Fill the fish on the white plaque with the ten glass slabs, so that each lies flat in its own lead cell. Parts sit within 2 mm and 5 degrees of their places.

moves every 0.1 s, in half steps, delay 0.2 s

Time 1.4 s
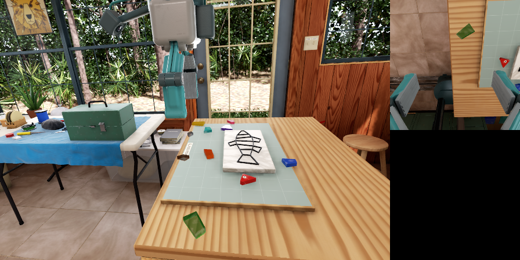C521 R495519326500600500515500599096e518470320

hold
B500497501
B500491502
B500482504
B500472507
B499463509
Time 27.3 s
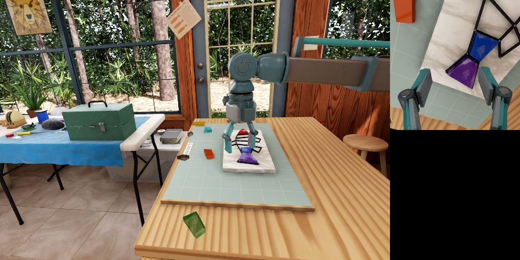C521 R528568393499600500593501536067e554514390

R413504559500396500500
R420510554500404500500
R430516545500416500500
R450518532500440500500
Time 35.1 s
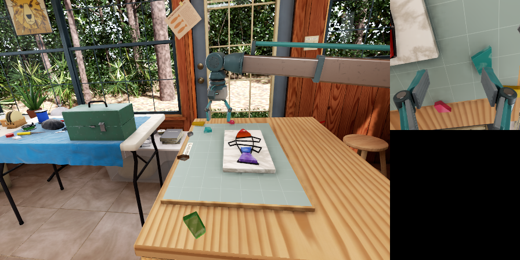C521 R518568463500600500404500529072e541513453

R426518591500496502500
R452520561
R474514534502498500500
R490508514
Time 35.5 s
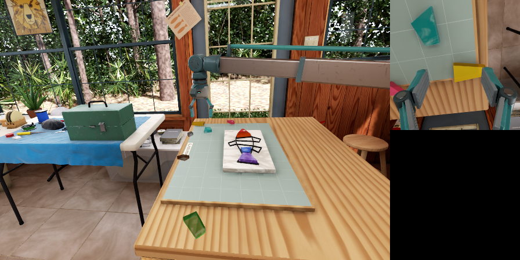C521 R502570483500600499404500527072e524515472

hold
hold
hold
R500506500
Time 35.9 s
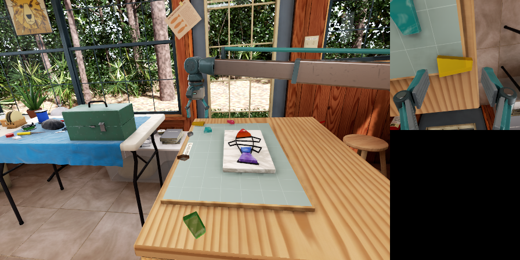C521 R499571487500600500403500526072e521516476

R500514500
R500526500
R498532498
R498532498
R500526498
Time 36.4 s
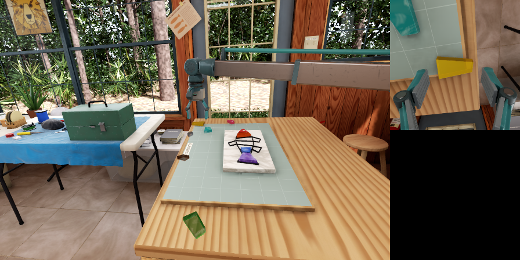C521 R499573487500600500403500526072e521518476

R500516500
R500508500500498500477
hold
hold
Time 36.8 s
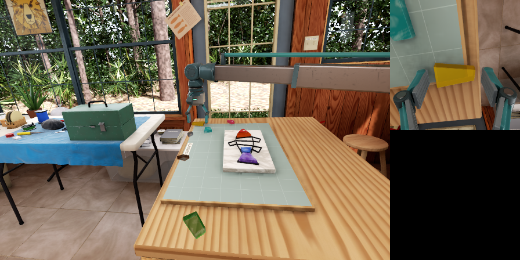C521 R499578487500600500403500526072e521522475

hold
hold
hold
R500498500
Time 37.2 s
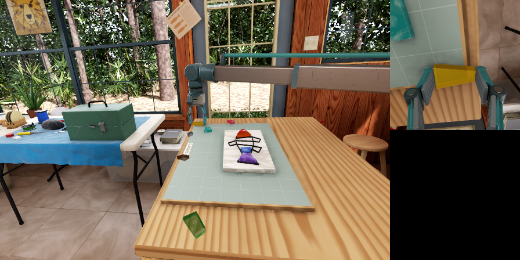C521 R499578487500600500403500525056e521523475

R500488500500500500492
R502474500
R505456495
R510444487
